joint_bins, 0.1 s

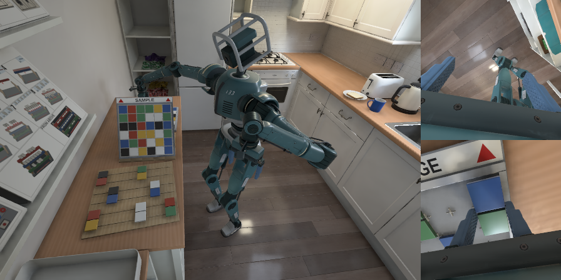R joints 84 70 -118 41 -66 68 -8, 390 -688 51, -1 -1 -100, -43 -90 1, 46. L joints 124 97 -96 128 -75 114 -125, 271 401 296, 0 0 -100, 34 -94 0, 110. Torso joints 473. Base. Camera 682 816 876, -41 -67 -62, -87 49 4

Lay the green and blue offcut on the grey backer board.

122 125 129 124 132 126 126 84 128 128 128 128 128 128 128 255 128 128 128 128
